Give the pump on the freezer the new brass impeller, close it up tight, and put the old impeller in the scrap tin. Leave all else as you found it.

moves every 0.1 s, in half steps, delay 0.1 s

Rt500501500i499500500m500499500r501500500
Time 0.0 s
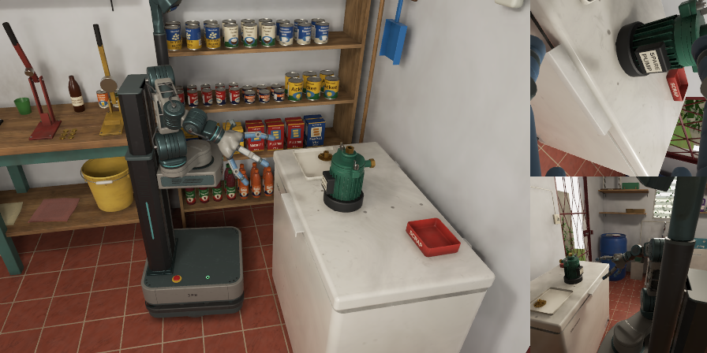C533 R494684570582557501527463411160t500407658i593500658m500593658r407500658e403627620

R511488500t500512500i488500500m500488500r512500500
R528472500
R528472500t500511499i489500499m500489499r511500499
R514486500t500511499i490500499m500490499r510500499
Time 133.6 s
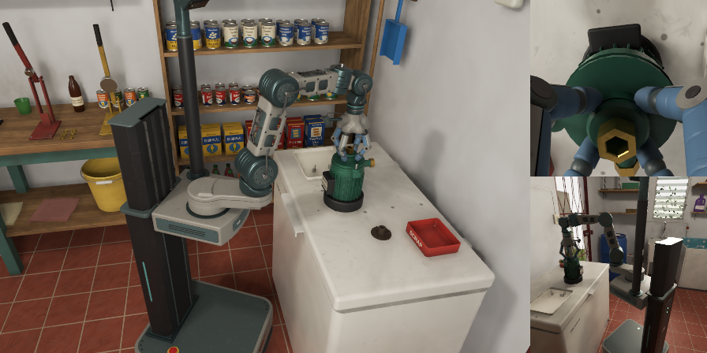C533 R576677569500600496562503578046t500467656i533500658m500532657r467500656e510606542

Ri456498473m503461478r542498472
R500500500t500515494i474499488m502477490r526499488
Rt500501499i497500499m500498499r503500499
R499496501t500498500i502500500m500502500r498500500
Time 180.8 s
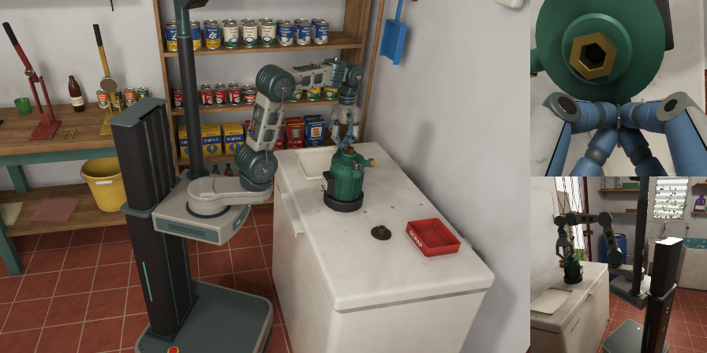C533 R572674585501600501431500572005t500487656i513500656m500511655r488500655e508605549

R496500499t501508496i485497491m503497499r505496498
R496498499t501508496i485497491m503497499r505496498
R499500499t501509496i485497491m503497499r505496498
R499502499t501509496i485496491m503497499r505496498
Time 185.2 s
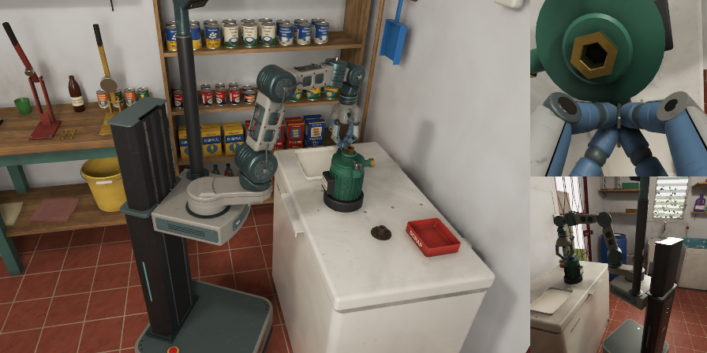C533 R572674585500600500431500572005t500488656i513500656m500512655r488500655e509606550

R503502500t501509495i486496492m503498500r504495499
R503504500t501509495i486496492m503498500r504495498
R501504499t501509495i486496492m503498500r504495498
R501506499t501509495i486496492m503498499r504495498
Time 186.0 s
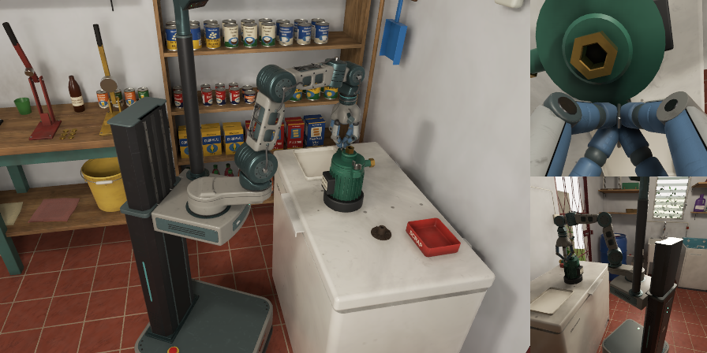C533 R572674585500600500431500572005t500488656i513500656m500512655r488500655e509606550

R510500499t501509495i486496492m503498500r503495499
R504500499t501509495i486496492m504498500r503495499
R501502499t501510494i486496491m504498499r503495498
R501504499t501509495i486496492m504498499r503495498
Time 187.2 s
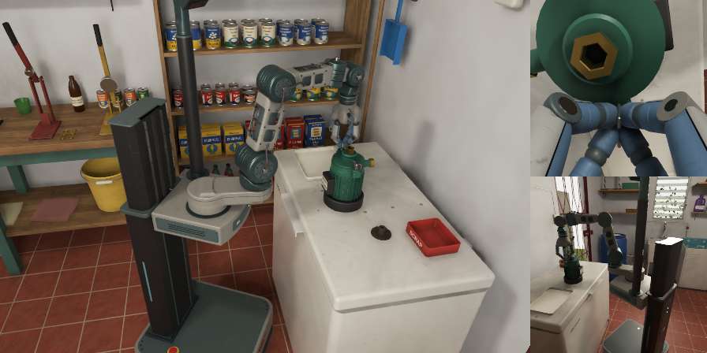C533 R572674585501600500431500572005t500488656i513500656m500512655r488500655e508606550

Rt501509495i486496492m504498500r503495499
Rt501509495i486496492m504498500r503495499
Rt501509495i486496492m504498500r503495499
Rt501509495i486496492m504498499r503495499
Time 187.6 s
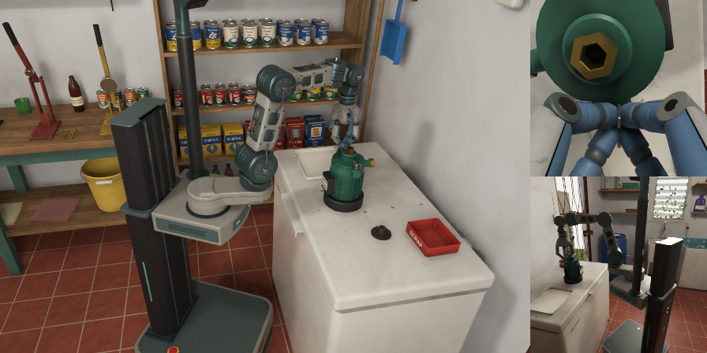C533 R572674585501600500431500572005t500488656i513500656m500512655r488500655e508606550

R501510499t501509495i486496492m504498499r503495499
R501514499t501509495i486496491m504498499r503495498
R501518499t501509495i486496492m504498500r503495499
R503500500500500500500t501509495i486496492m504498500r503495499
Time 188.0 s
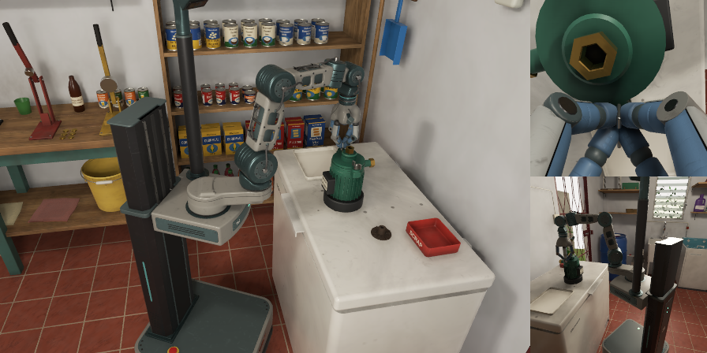C533 R572675585501600501431500572005t500488656i513500655m500512654r488500654e508605549

R503498500t500507496i488500494m500490495r508500496
hold
hold
hold
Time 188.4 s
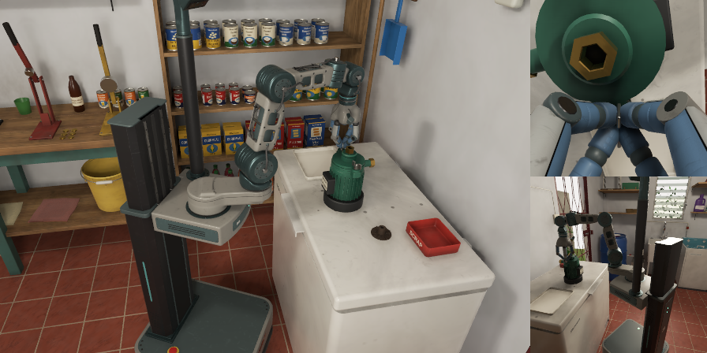C533 R572674585501600501431500572005t500488656i513500656m500511655r489500654e508606549

hold
hold
R501502499
R501504499
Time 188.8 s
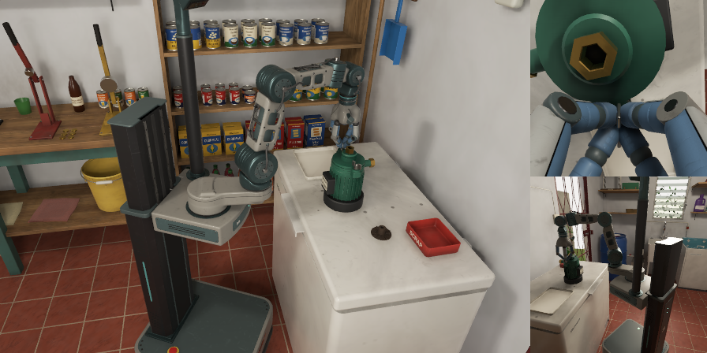C533 R572674585501600501431500572005t500488656i513500656m500511655r489500654e508605549

R501504499499500501500
hold
hold
R501502499
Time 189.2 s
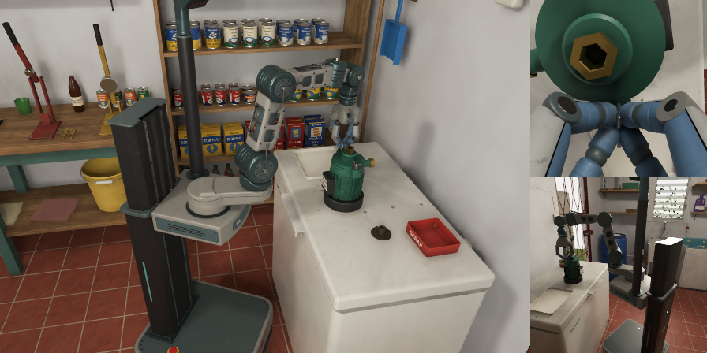C533 R572674585500600501431500572005t500488656i513500656m500511655r489500654e509606549

R500500497
hold
R500498500
hold
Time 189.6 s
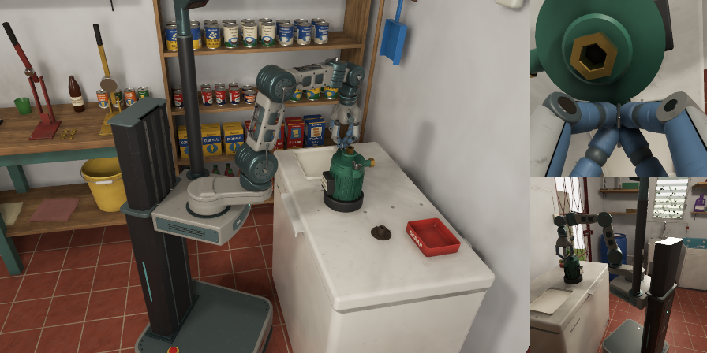C533 R572674585500600501431500572005t500488656i513500656m500511655r489500654e508606549

R500500497
R500504497
R499506499t500506498i490500495m500492496r507500497
R499508499t500507497i489500494m500490495r508500496
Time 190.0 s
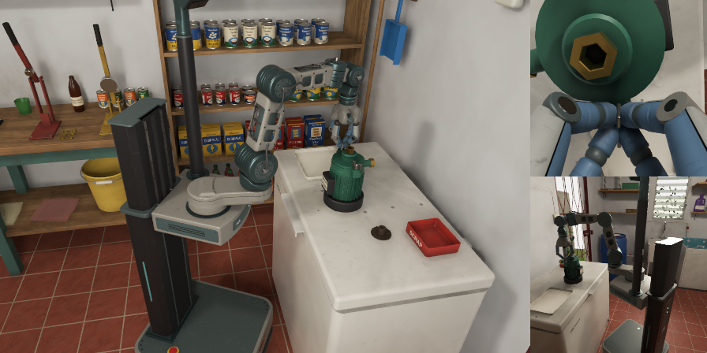C533 R572674585501600501431500572005t500487656i513500656m500511655r489500654e508605549

hold
R500506500
R503504500
R501504501
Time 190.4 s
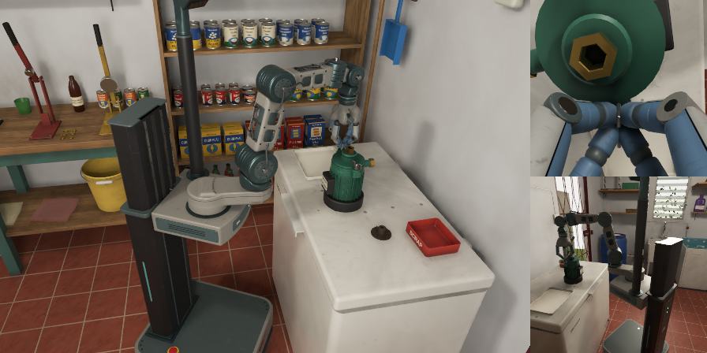C533 R572674585501600501431500572005t500488656i513500656m500511655r489500654e508606549

R503502500
R503500497
hold
R503498497
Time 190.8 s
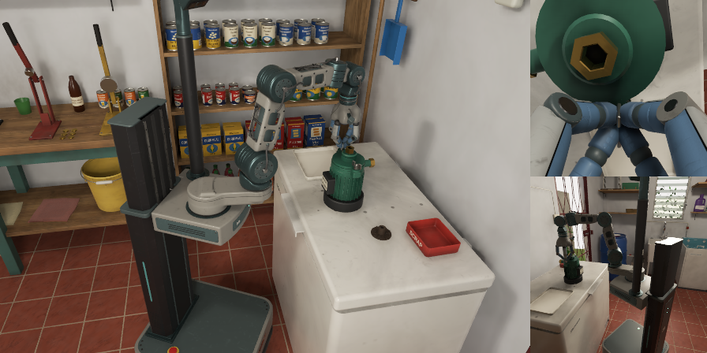C533 R572674585500600500431500572005t500488656i513500656m500512655r489500654e509606549

R501498499
R499500499
R499504499
R500506500
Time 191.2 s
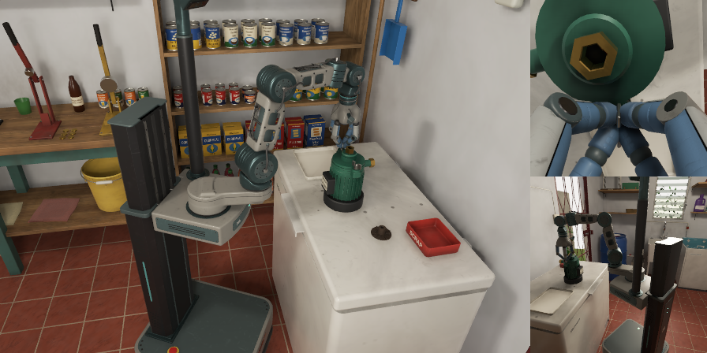C533 R572674585501600501431500572005t500488656i513500656m500511655r489500654e508606549

R501508499
R500508497
R499506496
R497504497
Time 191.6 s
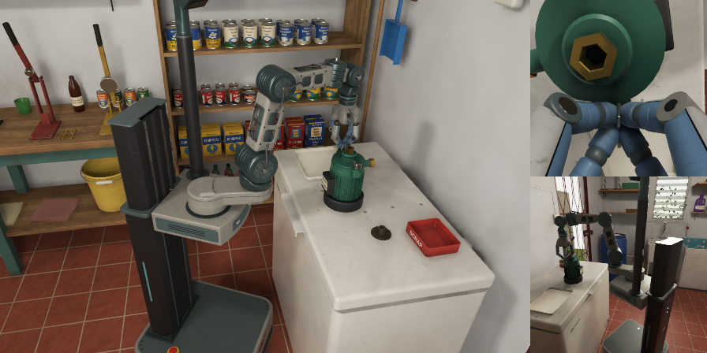C533 R572674585501600501431500572005t500488656i513500656m500511655r489500654e508605549

R497502497
R496500496
R497500500
R497502500
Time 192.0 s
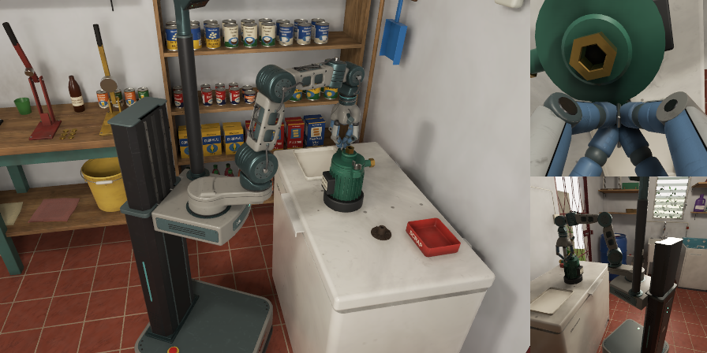C533 R572674585501600501431500572005t500488656i513500656m500511655r489500655e508605549

hold
R497504500
R500506500
R497506500
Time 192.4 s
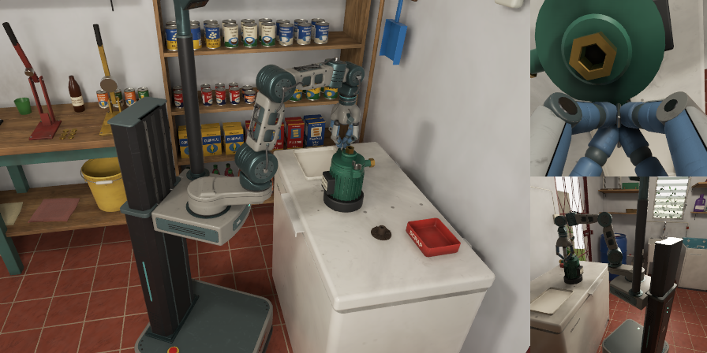C533 R572674585501600501431500572005t500488656i513500656m500511655r489500654e508605549

R496504501
R496502504
hold
R496500504
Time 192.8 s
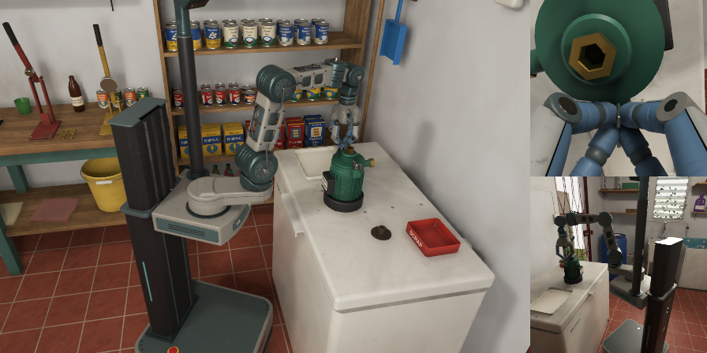C533 R572674585501600501431500572005t500488656i513500656m500511655r489500654e508605549

R499498504
R499500504
R499502504
R499504501
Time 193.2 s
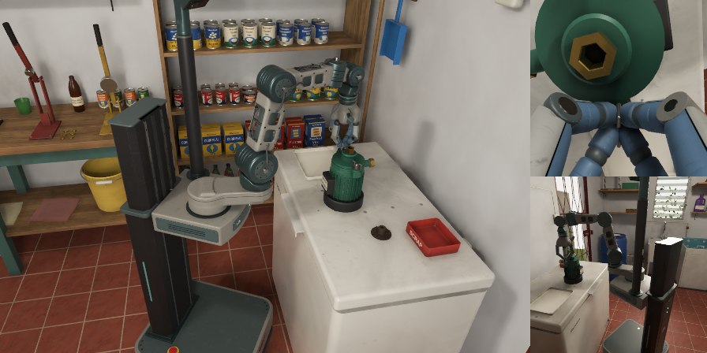C533 R572674585501600500431500572005t500488656i513500656m500511655r489500654e508606550

R499506501
R500508503
R499506504
R501504507
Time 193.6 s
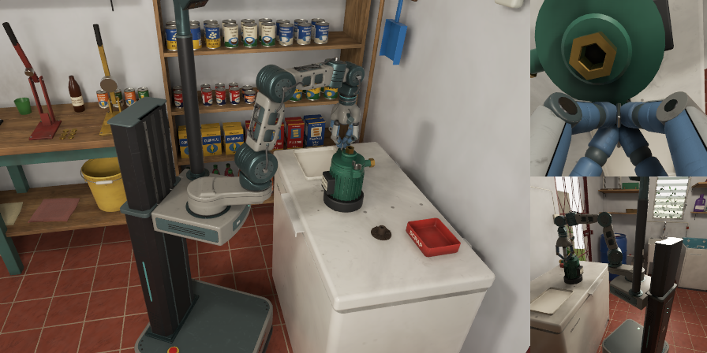C533 R572674585501600501431500572005t500488656i513500656m500511655r489500654e508606549

R501502504
R501504501
hold
R501506501
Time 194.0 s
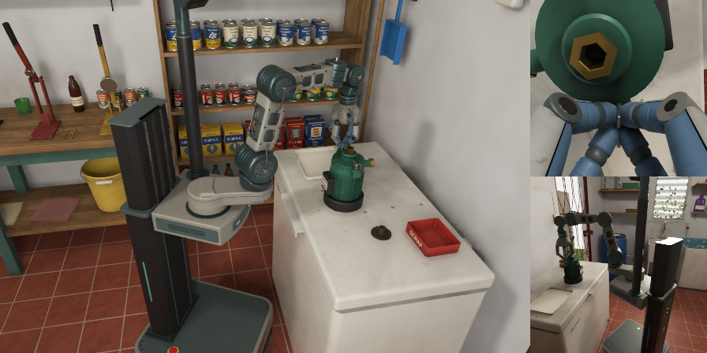C533 R572674585500600500431500572005t500488656i513500656m500511655r489500654e509606550

hold
hold
R506502503
R503502503
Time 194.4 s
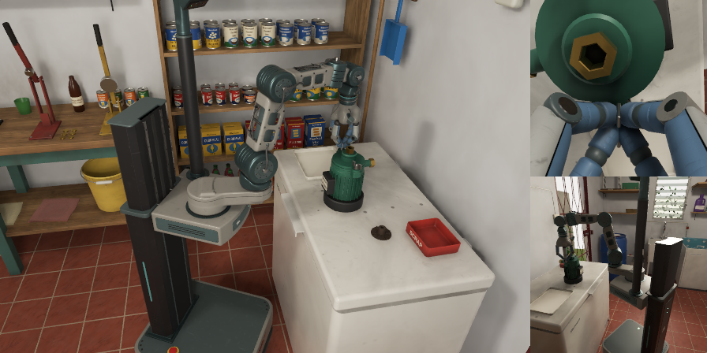C533 R572674585500600500431500572005t500488656i513500656m500511655r489500654e509606550

R501504501
R501506501
hold
R500508500
